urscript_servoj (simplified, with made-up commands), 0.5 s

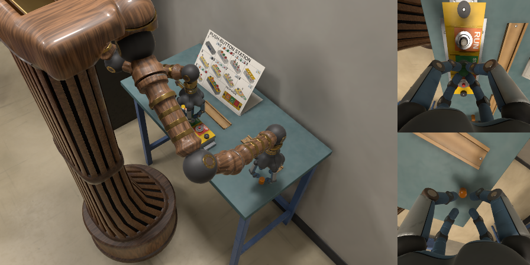R joints 106 64 -114 97 59 -72 116, 399 -656 88, 0 0 -100, -41 -91 0, 46, tips 0 -33 179, 33 0 179, 0 33 179, -32 0 179. L joints -4 16 -61 100 14 -107 -71, 374 -187 108, 0 0 -100, 77 64 0, 19, tips 0 20 178, 21 0 178, 0 -19 178, -18 0 178. Torso joints 638. Base. Camera -415 -1074 1458, 43 45 -78, 73 -68 1
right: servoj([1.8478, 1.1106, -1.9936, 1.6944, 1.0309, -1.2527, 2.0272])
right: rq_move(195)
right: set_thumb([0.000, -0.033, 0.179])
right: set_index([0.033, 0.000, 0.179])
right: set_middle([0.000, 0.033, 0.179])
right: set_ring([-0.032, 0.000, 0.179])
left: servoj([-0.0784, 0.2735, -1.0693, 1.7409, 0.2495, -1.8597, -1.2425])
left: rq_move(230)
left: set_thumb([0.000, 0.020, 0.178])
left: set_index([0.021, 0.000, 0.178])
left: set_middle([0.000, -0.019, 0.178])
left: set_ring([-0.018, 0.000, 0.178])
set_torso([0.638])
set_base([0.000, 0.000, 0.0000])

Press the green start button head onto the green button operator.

right: servoj([1.7970, 1.1091, -2.0630, 1.6150, 1.0360, -1.1533, 2.0437])
right: rq_move(194)
right: set_ring([-0.033, 0.000, 0.179])
left: servoj([-0.0804, 0.2698, -1.0723, 1.7117, 0.2443, -1.8281, -1.2461])
left: rq_move(249)
left: set_thumb([0.000, 0.010, 0.173])
left: set_index([0.005, 0.001, 0.170])
left: set_middle([0.000, -0.003, 0.169])
left: set_ring([-0.002, 0.000, 0.169])
set_torso([0.637])
set_base([0.000, 0.000, -0.0001])
